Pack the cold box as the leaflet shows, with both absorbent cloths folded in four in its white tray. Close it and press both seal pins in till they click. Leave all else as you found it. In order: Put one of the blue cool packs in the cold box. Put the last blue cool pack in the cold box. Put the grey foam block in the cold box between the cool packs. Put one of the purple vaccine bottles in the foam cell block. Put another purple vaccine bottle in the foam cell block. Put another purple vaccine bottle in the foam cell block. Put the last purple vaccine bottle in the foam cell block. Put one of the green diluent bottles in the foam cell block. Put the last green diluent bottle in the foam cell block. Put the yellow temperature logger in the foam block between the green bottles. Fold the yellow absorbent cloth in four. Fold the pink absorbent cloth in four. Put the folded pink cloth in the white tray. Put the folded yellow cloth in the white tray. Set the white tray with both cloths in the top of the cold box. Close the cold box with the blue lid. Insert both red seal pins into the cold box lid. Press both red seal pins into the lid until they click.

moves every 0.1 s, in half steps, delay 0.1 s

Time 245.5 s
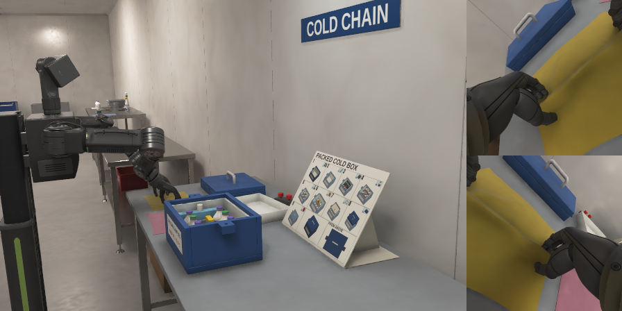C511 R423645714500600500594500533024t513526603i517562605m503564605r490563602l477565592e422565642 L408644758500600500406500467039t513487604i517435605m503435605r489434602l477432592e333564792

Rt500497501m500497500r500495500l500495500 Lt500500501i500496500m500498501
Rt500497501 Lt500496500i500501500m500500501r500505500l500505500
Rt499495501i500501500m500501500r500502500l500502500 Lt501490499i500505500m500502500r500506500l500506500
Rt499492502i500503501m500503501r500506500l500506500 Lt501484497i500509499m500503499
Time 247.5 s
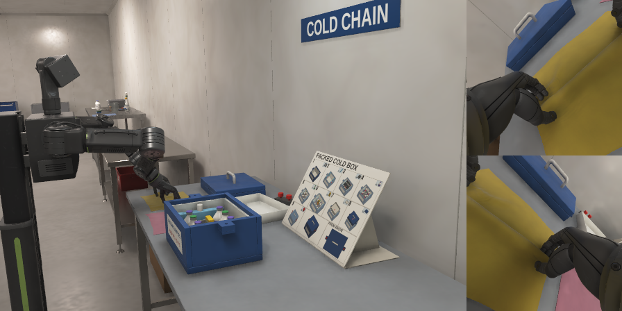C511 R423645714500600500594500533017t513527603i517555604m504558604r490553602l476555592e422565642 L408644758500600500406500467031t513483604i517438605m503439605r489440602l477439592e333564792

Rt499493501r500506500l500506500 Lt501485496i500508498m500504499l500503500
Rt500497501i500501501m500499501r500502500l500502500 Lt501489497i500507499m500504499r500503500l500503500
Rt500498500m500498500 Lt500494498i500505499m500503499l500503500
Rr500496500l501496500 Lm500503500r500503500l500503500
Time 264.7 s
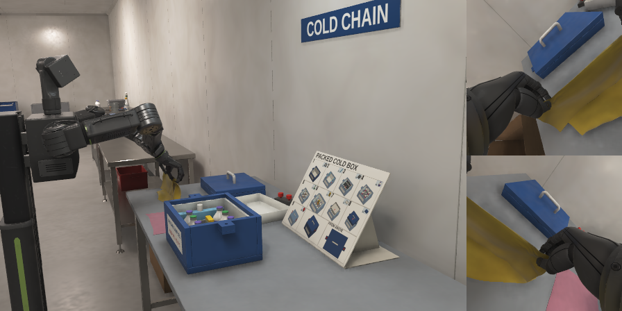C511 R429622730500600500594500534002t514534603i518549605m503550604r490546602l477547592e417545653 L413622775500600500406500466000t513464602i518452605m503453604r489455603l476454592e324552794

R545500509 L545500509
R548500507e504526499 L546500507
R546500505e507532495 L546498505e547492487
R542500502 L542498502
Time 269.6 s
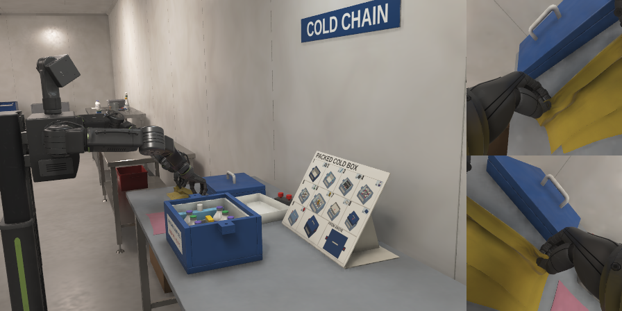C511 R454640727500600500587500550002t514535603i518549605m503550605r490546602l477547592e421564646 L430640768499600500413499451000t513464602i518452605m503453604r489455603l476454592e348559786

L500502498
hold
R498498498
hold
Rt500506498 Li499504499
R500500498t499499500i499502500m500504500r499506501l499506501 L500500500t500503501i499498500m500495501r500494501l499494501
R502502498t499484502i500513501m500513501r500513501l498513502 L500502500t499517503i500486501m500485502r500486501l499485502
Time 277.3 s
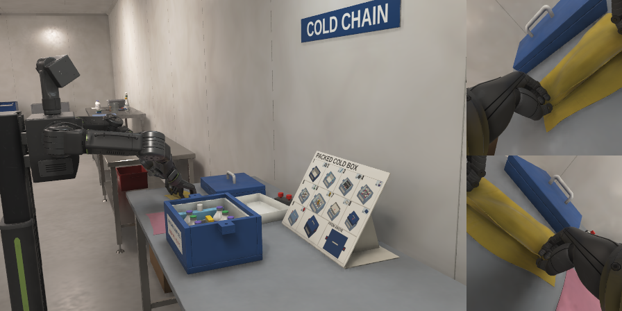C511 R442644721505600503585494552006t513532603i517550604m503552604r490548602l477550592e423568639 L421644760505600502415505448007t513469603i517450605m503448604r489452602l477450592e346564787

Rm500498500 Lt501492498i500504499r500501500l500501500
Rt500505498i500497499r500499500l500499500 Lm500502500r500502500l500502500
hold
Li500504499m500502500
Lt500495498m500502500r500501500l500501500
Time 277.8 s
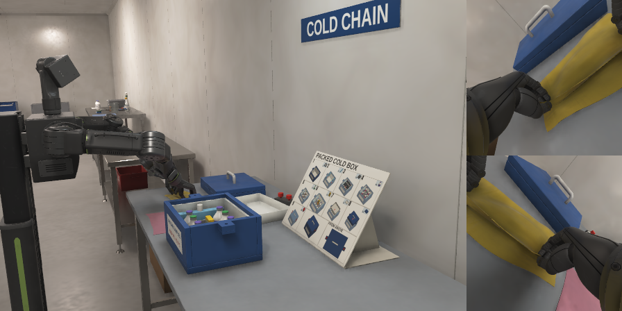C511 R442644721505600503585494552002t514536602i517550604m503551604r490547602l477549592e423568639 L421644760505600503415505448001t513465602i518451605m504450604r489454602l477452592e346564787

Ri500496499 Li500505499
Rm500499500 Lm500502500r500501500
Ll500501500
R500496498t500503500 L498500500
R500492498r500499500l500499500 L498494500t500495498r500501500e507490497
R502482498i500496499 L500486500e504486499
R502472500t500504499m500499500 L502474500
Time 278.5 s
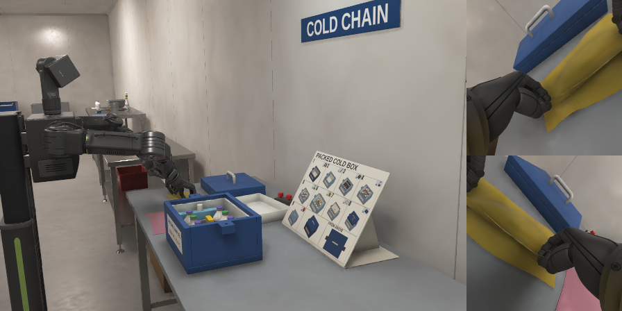C511 R443644721505600503585495552000t514537602i518549604m503550604r490547602l477549592e423568639 L421644760505600502415505448000t513464602i518452605m504451604r489455602l477453592e346563787

R506462501i500495499m500498500r500499500l500499500 L506462501m500502499
R510452502r500499500l500499500 L510452502
R516444503r500498500l500498500 L516444503
R520436504t500505498i499495498m500498499 L520436504
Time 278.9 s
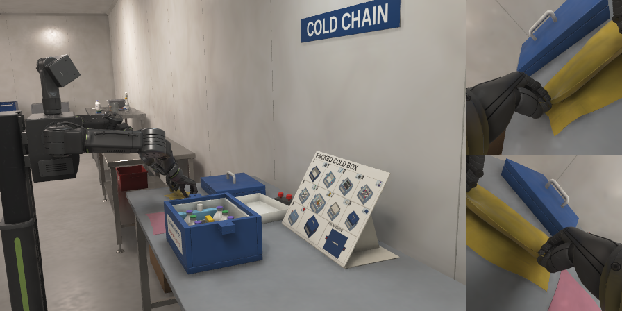C511 R444639722505600503585495552000t514537602i518548605m503549605r490546602l477547592e423564639 L422639761504600502415505448000t513464602i518452605m503452604r489455602l477453592e345560787

R524432504e503458496 L524432502
R526430503 L526430503
R526430505 L526430505e512462492
R526430505m500499500 L526430505
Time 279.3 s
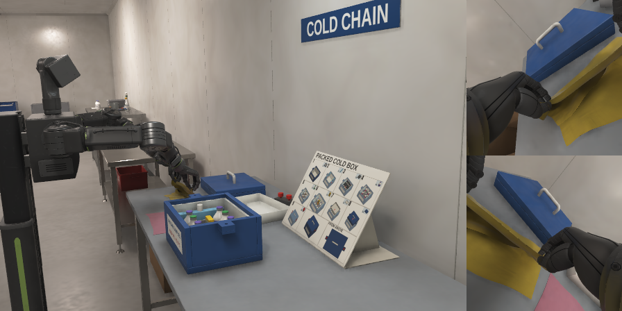C511 R448628723505600503585495552000t513538602i517548605m503548604r490544602l477546592e424558638 L426628762504600502415505448000t513464602i518452605m503452604r489455602l477453592e345555787

R526432505 L526430505
R526432505 L526430505
R525430507i500494498 L527430507
R525432507 L527430507
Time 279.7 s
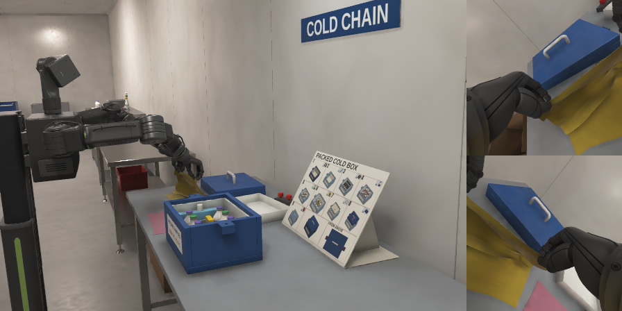C511 R452617724505600503585495552000t513538602i517548605m503548604r490544602l477546592e424552637 L430617763504600502415505448000t513464602i518452605m503452604r489455602l477453592e346549787

R523438506e495470507 L523438506
R520448504 L520448504
R512464502 L512466502
R506480499 L506480499
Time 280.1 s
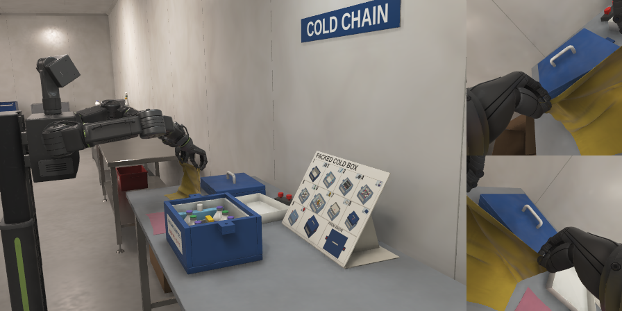C511 R456607725505600503585495552000t513537602i518548605m503548604r490544602l477546592e423547638 L434607764504600502415505448000t513464602i518452605m503452604r489455602l477453592e347545786

hold
hold
hold
hold
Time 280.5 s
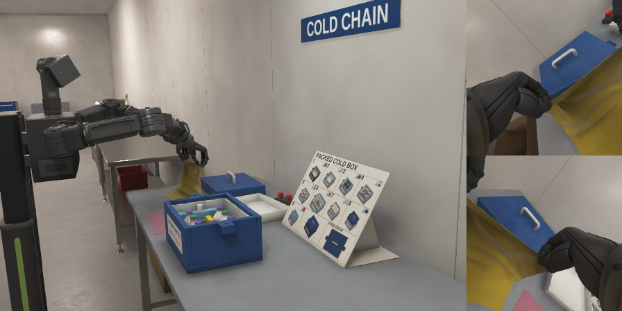C511 R457604726505600503585495552000t513537602i518548605m503548604r490544602l477546592e423546638 L435604765504600502415505448000t513464602i518452605m503452604r489455602l477453592e347544785

hold
hold
hold
hold
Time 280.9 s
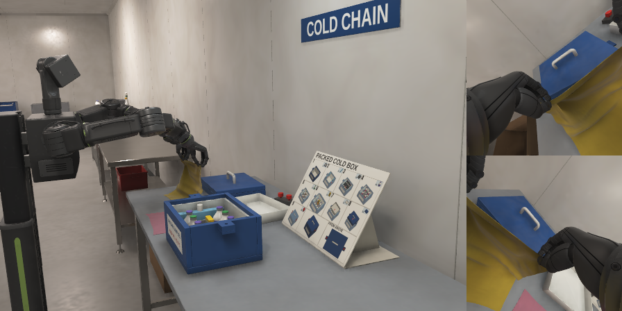C511 R457604726505600503585495552000t513537602i518548605m503548604r490544602l477546592e423546638 L435604765504600502415505448000t513464602i518452605m503452604r489455602l477453592e347544785

hold
hold
hold
hold
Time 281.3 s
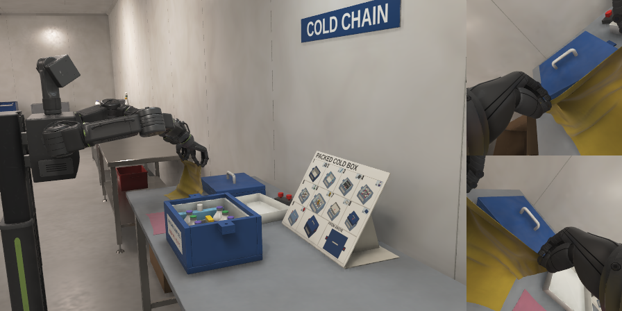C511 R457604726505600503585495552000t513537602i518548605m503548604r490544602l477546592e423546638 L435604765504600502415505448000t513464602i518452605m503452604r489455602l477453592e347544785

hold
hold
hold
hold
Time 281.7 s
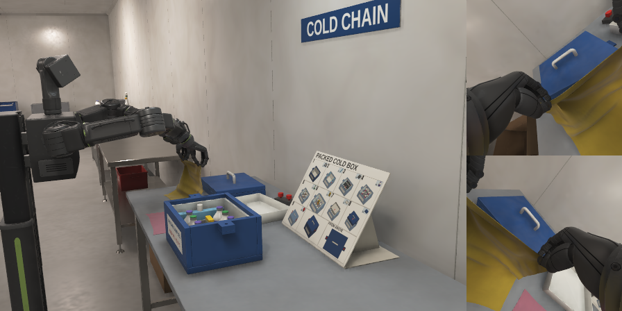C511 R457604726505600503585495552000t513537602i518548605m503548604r490544602l477546592e423546638 L435604765504600502415505448000t513464602i518452605m503452604r489455602l477453592e347544785

hold
hold
hold
R504502503500498500500 L500502500502498500500
R511508508500494500500 L503508505502494500500
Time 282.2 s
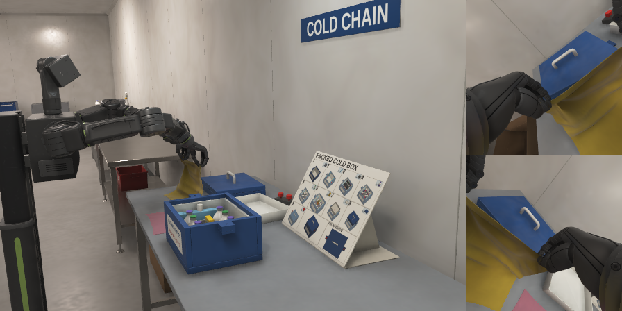C511 R457604726505600503585495552000t513537602i518548605m503548604r490544602l477546592e423546638 L435604765504600502415505448000t513464602i518452605m503452604r489455602l477453592e347544785

R521516518500490500500 L506516509500490500500e514500492
R528524524500488500500 L510522514500488500500
R532530526502490500500 L514528515500490498500
R530534524502492498500 L515534515
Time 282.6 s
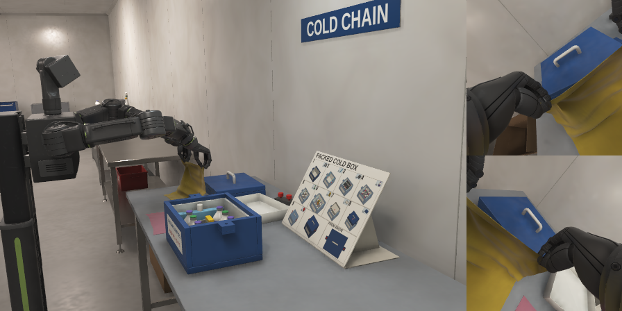C511 R461607729504600502582495556000t513537602i518548605m503548604r490544602l477546592e423549641 L437607767504600503417505444000t513464602i518452605m503452604r489455602l477453592e348545784

R519538516 L514538511500496498500
R509540506 L506540503502498498500
R488538490503500496500 L486538489503498496500
R468536476505500495500e509504475 L468534476505500495500
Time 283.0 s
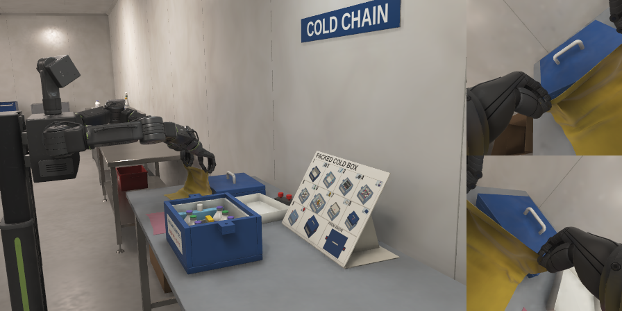C511 R464614732504600503581494559000t513537602i518548605m503548604r490544602l477546592e422555645 L439614769505600503419506442000t513464602i518452605m503452604r489455602l477453592e351548784

R454532465505500493500e513500464 L453532467505500493500
R446532461505500493500 L448532462505500493500
R446536461505500493500 L448536464503500493500
R448542462505500493500 L450540464503500493500
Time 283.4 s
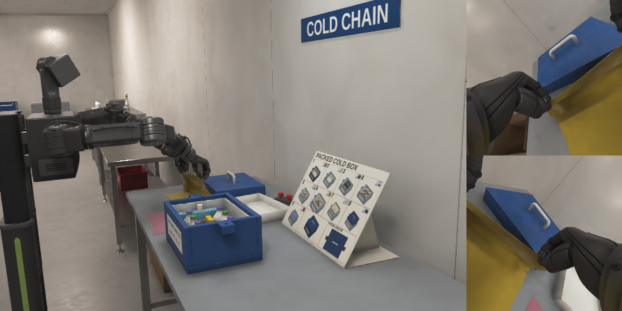C511 R457620727509599506581489558000t513537602i518548605m503548604r490544602l477546592e423555640 L432620764509599506419511442000t513464602i518452605m503452604r489455602l477453592e349550785

R452544464505500493500 L450544464505500493500
R451546466505500493500 L452546464505500493500
R455548469505500493500e504530480 L455548467505500493500e506528501
R460552472505500493500 L460550472505500493500i499505498
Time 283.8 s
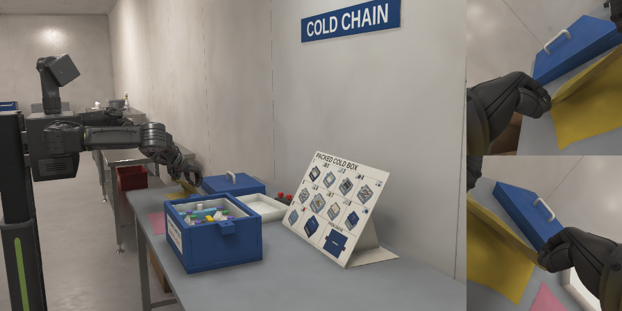C511 R450627722513599509580484558000t513537602i518548605m503548604r490544602l477546592e425559633 L424627758513599509420516442000t513464602i518452605m503452604r489455602l477453592e347555786

R468546478505500495500 L468546478505500493500
R475536481505500495500 L475536481
R484522487 L484522487
hold
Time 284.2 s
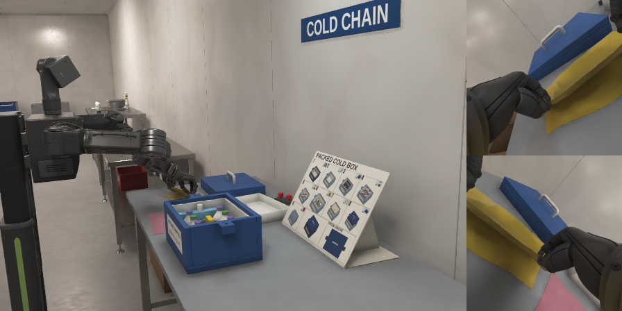C511 R445635718517598512579479557000t513537602i518548605m503548604r490544602l477546592e425564630 L419634755516598512421520443000t513464602i517452605m503452604r489455602l477453592e348560786

R496502497500500500500
hold
hold
hold
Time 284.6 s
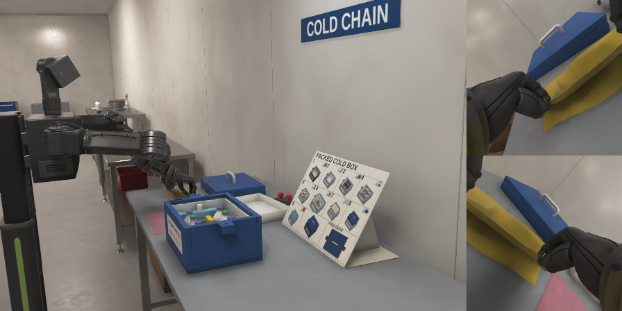C511 R444635718517598512579479557000t513537602i518548605m503548604r490544602l477546592e425566630 L419635754517598512421520443000t513464602i517452605m503452604r489455602l477453592e348561786

hold
R493510495 L493508495
R488520490 L489518492
R484528487 L486528489
R486528487 L484528489
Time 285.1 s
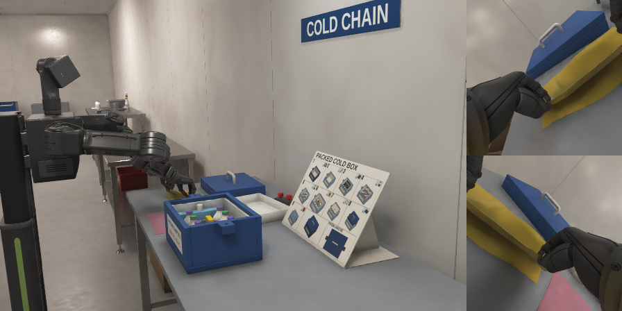C511 R443637717517598512579479557000t513537602i518548605m503548604r490544602l477546592e425567630 L418637754516598512421520443000t513464602i517452605m503452604r489455602l477453592e348562786

R486528489 L484528489
R485524491e498512502 L486524489
R489516492 L491516492500500498500
hold
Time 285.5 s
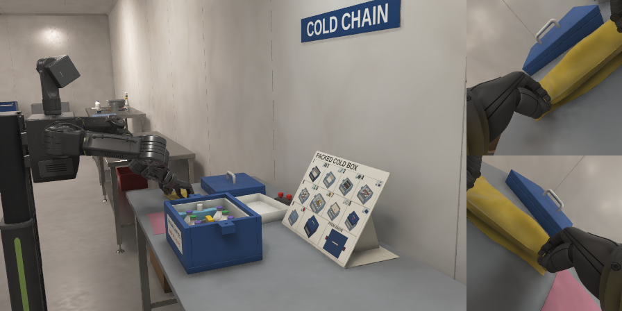C511 R441642716517598512579479557000t513537602i518548605m503548604r490544602l477546592e425570629 L416642752516598512421520443000t513464602i517452605m503452604r489455602l477453592e349565785

hold
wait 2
R496498497t500503499i500496499r500501500l500501500 L496498497t501496499i500504499m500501500r500499500
R494498497t500498500i500499499m500501500r500503500l500503500 L495498495t500501501i500501500m500499501r500496500l500497500
R491500494t499487502i500507500m500508500r500508500l501507500 L491500494500500502500t500512502i500492500m500492501r500489500l500492500
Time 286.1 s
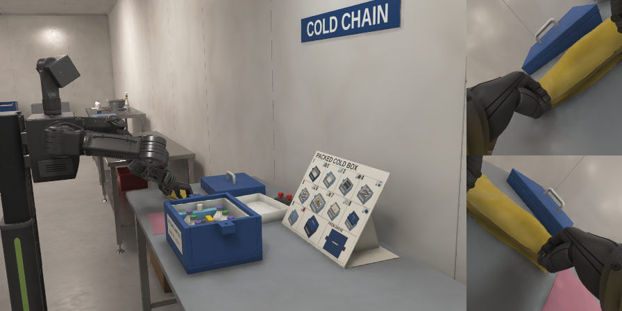C511 R441643715517598512579479557000t513537602i518548605m503548605r490545602l477546592e425570629 L415643752517598512421521443000t513464602i517452605m503452604r489455602l477453592e349566785

R487500492498500502500t499481502i500512500m500513500r500512500l500515500 L487500492t500518502i500487500m500488500r500486500l500487500e505498497
R486500489497500504500t500482502i500513501m500512501 L486500489499500504500m500489500e504494499
R486498489497500506500t500495501i500502501m500501501r500504500l500504500 L484498487497500506500t500503500i500499500m500500501r500498500l500497500
R484498487497500507500t500496500i500503500m500502500r500506500l500504500 L484498487495500507500t500503500i500498500m500498500r500497500l500495500
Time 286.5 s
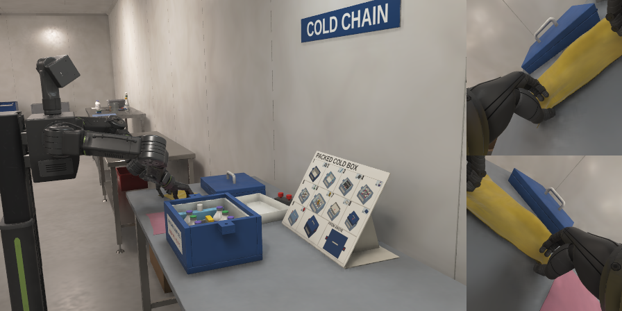C511 R439643714516598511580481557027t513520604i518560605m503560605r490556602l477560592e425570629 L413643751516598512420520443027t513480604i517440605m503440605r489442602l477441592e349566785

R482498486495500507500t500497500i500503500m500503500r500507500l500505500 L482498486495500507500t500504500i500497500m500497500r500495500l500494500
R481498484494500509500 L480496486494500509500
R480494486492500509500 L480494486494500509500
R484482489492500509500 L484484489494500509500r500499500
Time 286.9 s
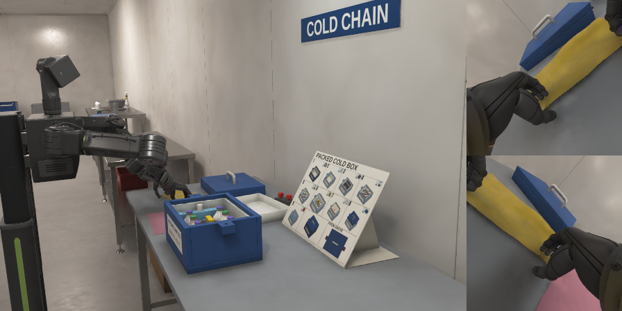C511 R436643712511599509580486558032t512517604i518562605m503562605r490563602l477564592e425569628 L410643749511599508420514442032t513483604i517438605m503438605r489437602l477436592e348565785

R489470492492500509500 L489472492494500509500
R495458495494500509500 L495458495494500509500
R500448500494500509500e504456501 L500446500494500509500e488462508
R509438506495500507500e503450505 L509438506495500507500e490456508
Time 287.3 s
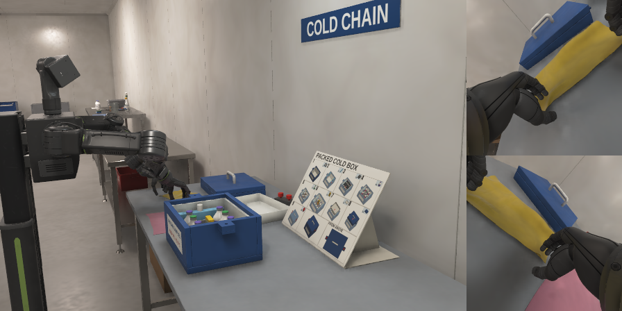C511 R434638711506600505581492558033t512516604i518563605m503563605r490563602l477565592e425565627 L409638748506600505419508442034t513484604i517438605m503438605r489437602l477435592e347562786

R518432512495500507500e501448506 L518432512495500507500e489452504
R523428517495500507500 L524428515495500507500
R525428517 L525428517
R523438517497500506500 L524438515497500504500
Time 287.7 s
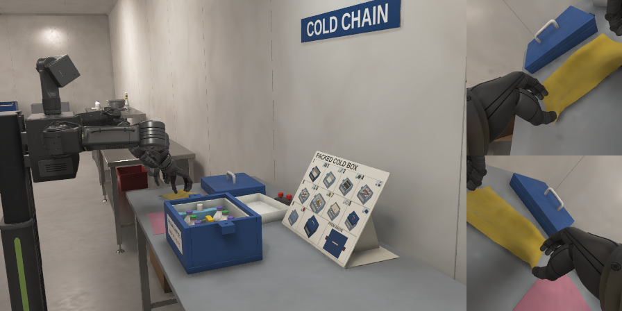C511 R437627713502600501581498558033t512516604i518563605m503563605r490563602l477565592e426557628 L412627750502600502419502442034t513484604i517438605m503438605r489437602l477435592e345555787

R518452512 L518452512497500504500
R511470506 L511470506
hold
hold
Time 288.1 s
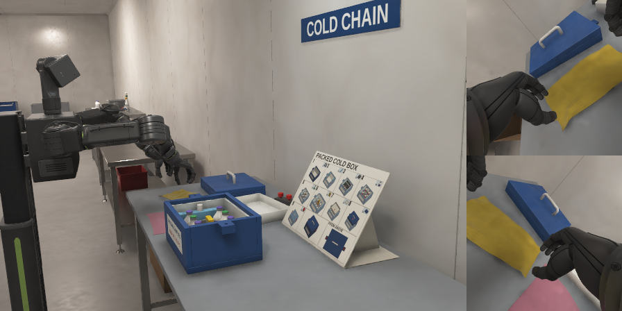C511 R440620715500600500581500558033t512516604i518563605m503563605r490563602l477565592e425552629 L415620752500600500419500442034t513484604i517438605m503438605r489437602l477435592e343551788

hold
hold
R495500481t500495500i500505500m500505500r500505500l500505500e501492486 L499500484500502500500t500506500i500494500m500494500r500494500l500495500
R493500460500504500500t500489500i500510500m500511500r500510500l500510500 L498500467500504500500t500510500i500489500m500489500r500490500l501491500
R491502431500508500500 L499502441500508500500e538490481
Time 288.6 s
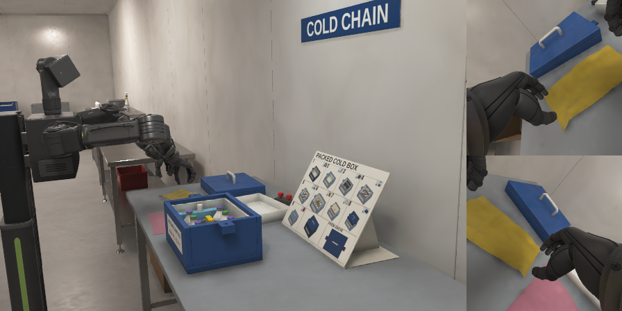C511 R440620714500600500581500558038t512514605i518565605m503565605r490566602l477568592e425552628 L415620751500600500419500442039t513486604i517435605m503435605r489434602l476433592e344551788

R488502410500510500500i500506500r500506500 L499502420502510498500t500506500e557476468
R485504395500510500500 L499502406502512498500e569470456
R484504389500512500500 L500504402502512498500l500499500e575466447
R483506387500512500500 L498504402500512500500e574466441
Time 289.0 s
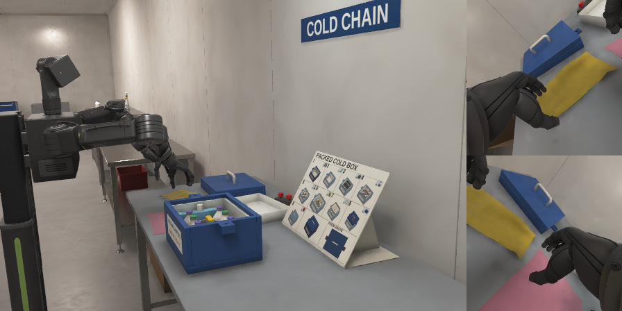C511 R438620700501600501584499554054t512506605i518573605m503573605r490573602l477575592e426550617 L415620738501600501415501447055t513494604i517427605m503427605r489427602l477426592e351548783

R483506387500514500500 L498504402500512500500l500499500e573464434
R483506387500512500500 L498504404500512500500e570468430
R484504389500512500500 L498504404500512500500e568466421
R484506391498512500500 L500506404500512498500e563476422
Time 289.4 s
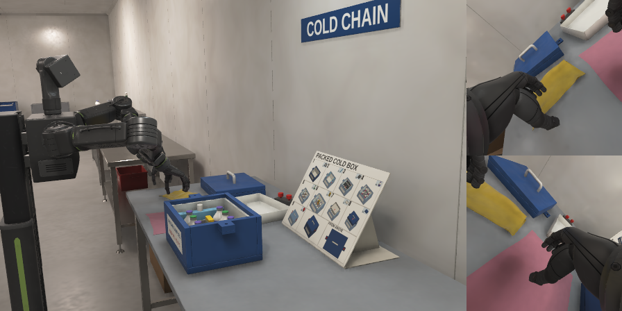C511 R436621681501600501588498547055t512506605i518573605m503573605r490573602l477575592e423551600 L415621722501600501412501453055t513494604i517427605m503427605r489427602l477425592e364542773

R484510393498512500500 L497510408500512498500e558478421
R484518403498512500500 L497518416500512498500e554486421
R482528413500512498500 L496526426500512500500e546500429
R482536423500512498500 L496534432500512500500e540518440
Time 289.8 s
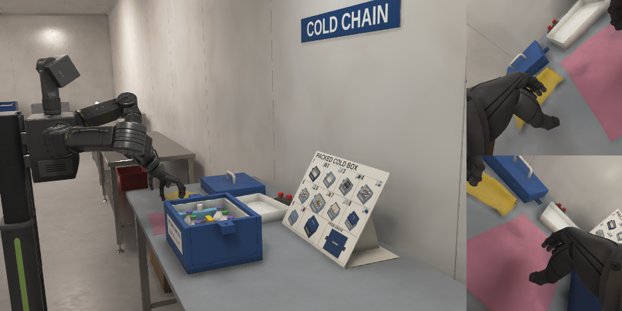C511 R434623664502600501591498541055t512506605i518573605m503573605r490573602l477575592e417552584 L415623707502600501409502459055t513494604i517427605m503427605r489427602l477425592e374538759

R481542427500512500500 L495540438500512498500e536534450
R482542432500512500500 L495544440498512498500e532540451
R482544434498510500500 L495544442498510498500
R484544436498510498500e457536449 L494544444500510498500
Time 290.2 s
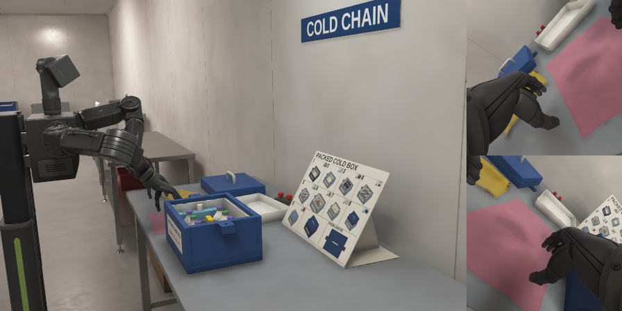C511 R431630651502600502594497535055t512506605i518573605m503573605r490573602l477575592e411557573 L415630696502600501406503465055t513494604i517427605m503427605r489427602l477425592e381542750

R484544442500510498500 L495542448500510498500
R488542455 L495544462
R491542472 L494542477e509550483
R494534487e498514500 L498534489e507542497
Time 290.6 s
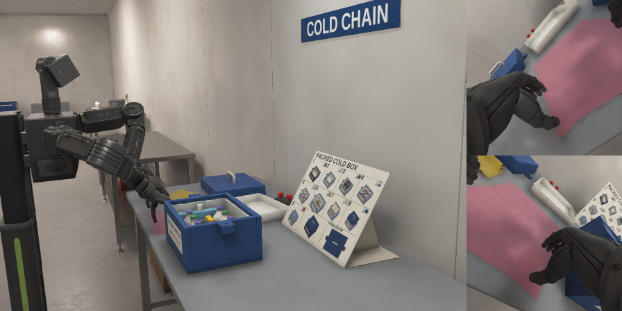C511 R429639642503600502595496530055t512506605i518573605m503573605r490573602l477575592e404563565 L415638688503600502405503470055t513494604i517427605m503427605r489427602l477425592e385551741

R496526497e504512509 L498526498
hold
hold
R498500500
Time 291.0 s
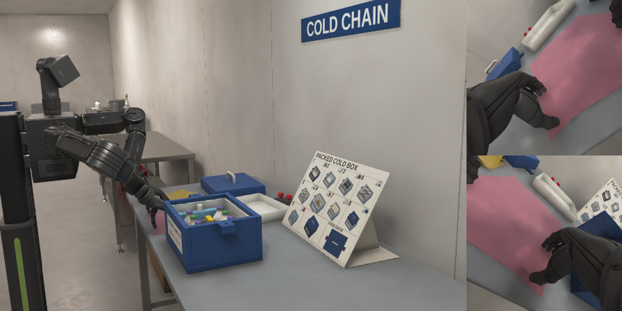C511 R429642641503600502595496530055t512506605i518573605m503573605r490573602l477575592e404564566 L415642688503600501405503470055t513494604i517427605m503427605r489427602l477425592e386555741

hold
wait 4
R497498504 L495500503
hold
hold
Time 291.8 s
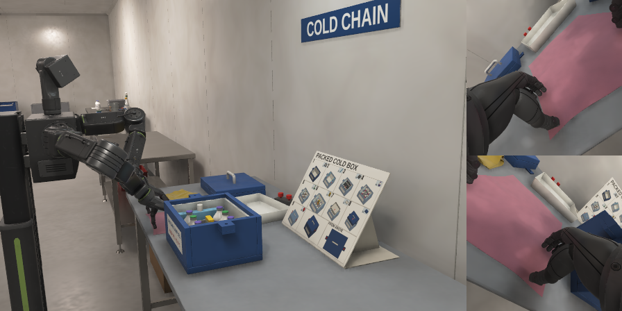C511 R429642641503600502595496530055t512506605i518573605m503573605r490573602l477575592e404564566 L415642688503600501405504470055t513494604i517427605m503427605r489427602l477425592e385555741

hold
L498498502
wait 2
R498504502 L500504502
R498510502498500502500 L500510502500502502500
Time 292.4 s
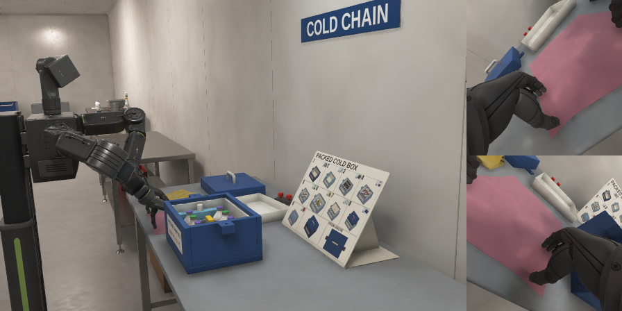C511 R429642641503600502595496530055t512506605i518573605m503573605r490573602l477575592e404564566 L414642688503600501405503470055t513494604i517427605m503427605r489427602l477425592e385555742

R498514502497500504500 L498514502499502504500
R498514502 L498514502
R498510502 L498510502498500502500
hold
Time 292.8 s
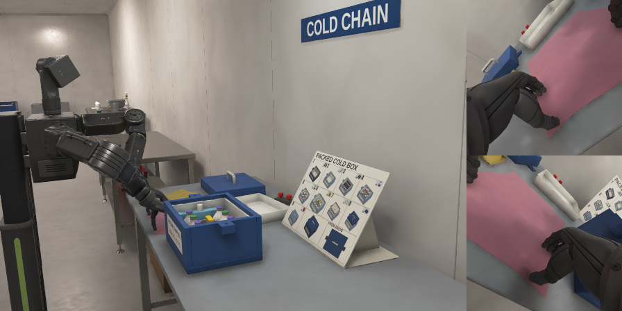C511 R429644642502600501595498530055t512506604i518573605m503573605r490573602l477575592e405565567 L415644688501600501404502471055t513495604i517427605m503427605r489427602l477425592e385556742

hold
hold
Rt501504500i500498500m500497500r500497500l500498500 Lt500497500i500504500m500503500r500503500l500502500
Rt501506500i500495500m500495500r500495500l500496500 Lt500495500i500506500m500505500r500505500l500504500
Rl500496500
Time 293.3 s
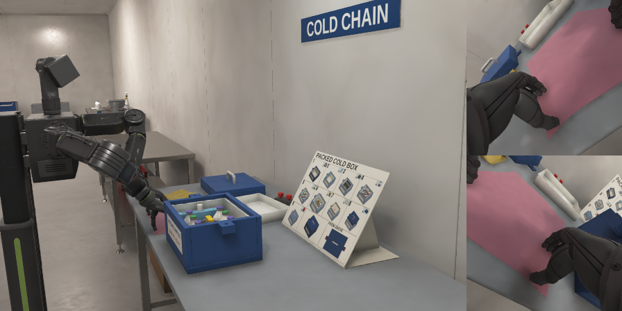C511 R429644642501600500595499530053t512506604i518572605m503572605r490572602l477573592e405565567 L415644688501600500404501471053t513494604i517429605m503427605r489428602l477427592e385556742

Rt501502500i499500500m501500500r500495500l500496500 Lt500498500i500501500m500502500r500504500l499504500
Rt501508500i500498500m500498500r500495500l500495500 Lt500493500i500503500m500501500r500505500l500505500
Rt501514499i500495499m500497499 Lt501487499i500506500m500503500l500505500
Rt501518498i500492499m500495499 Lt501483498i500508499m500504499
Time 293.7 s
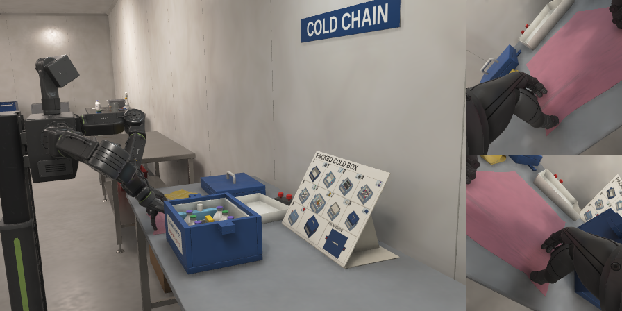C511 R429644642501600500595499530044t513511604i518567605m503569605r490565602l477567592e405565567 L414644688501600500404501471044t513489604i517434605m503431605r489435602l477433592e385556742

Rt501516498i500492499m500495499r500497500l500497500 Lt501484498i500508499m500505499r500503500l500503500
Rt501512498i500493500m500494500r500495500l500495500 Lt501488498i500508499m500506499r500505500l500505500
Rt501508499i500493500m500494500r500494500l500494500 Lt500492499i500506500m500506500r500506500l500506500
Rt500506499i500494499m500494500r500494500l500495500 Lt500494499i500506500m500506500r500506500l500506500
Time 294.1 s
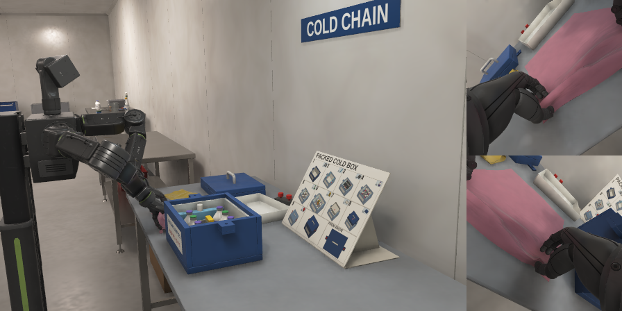C511 R429645642501600501595498530021t514527602i518560605m503563604r490561602l477563592e405565567 L415645688501600500404501471021t514473602i517443604m503437604r489439602l477437592e385557742

Ri500495499m500495500r500495500l500495500 Lm500505500r500506500l500505500
Rt499500500i500497500r500495500l500495500 Lt500500501r500505500l500505500
Rt499497501i500500501 Lt499503501r500504500l500504500
Rt500501500i500498500m500498500r500497500l500497500 Lt500499500i500503500m500503501r500503500l500504500
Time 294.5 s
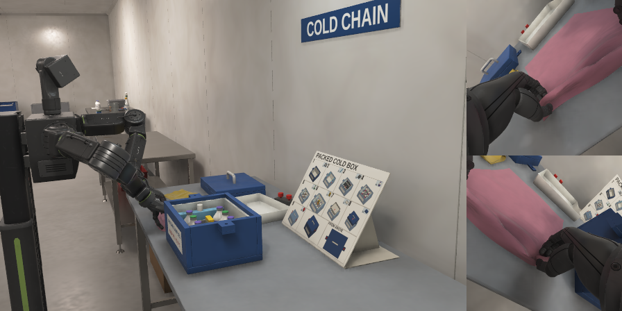C511 R429645642502600501595498530012t514531602i517554604m503557604r490555602l477557592e405565567 L415645688502600500404502471012t514470602i517447604m503442604r489446602l477444592e385557742

Rt500506499i500496499m500496500r500498500l500498500 Lt500494498i500505499m500504500r500503500
Ri500495499r500498500l500498500 Lt500493498m500504500l500502500
Rt500506498r500498500l500498500 Lt500494498i500504499m500504499r500503500l500502500
Rt500504499i500496500m500497500r500497500l500497500 Lm500503500l500502500
